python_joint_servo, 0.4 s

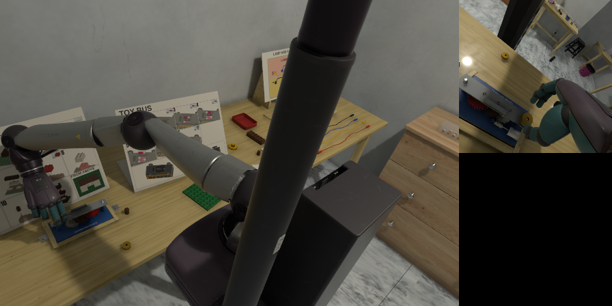R joints -11 93 66 35 133 -102 42, 535 284 849, 0 -1 -100, -100 -1 0, 40, tips 15 19 124, 24 74 125, 6 74 125, -10 40 66, -21 39 59. Torso joints 755. Base. Camera -186 386 1621, 53 -59 -61, -65 -74 14
arm.servo_j([-0.192, 1.621, 1.153, 0.605, 2.325, -1.782, 0.738])
arm.gripper.move(0.040)
arm.move_thumb(0.015, 0.019, 0.124)
arm.move_index(0.024, 0.074, 0.125)
arm.move_middle(0.006, 0.074, 0.125)
arm.move_ring(-0.010, 0.040, 0.066)
arm.move_little(-0.021, 0.039, 0.059)
torso.move(0.755)
base.move(0.000, 0.000, 0.000)

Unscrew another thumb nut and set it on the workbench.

arm.servo_j([-0.031, 1.640, 1.204, 0.770, 2.401, -1.518, 1.129])
arm.gripper.move(0.041)
arm.move_thumb(0.015, 0.018, 0.124)
arm.move_index(0.024, 0.075, 0.125)
arm.move_middle(0.006, 0.075, 0.125)
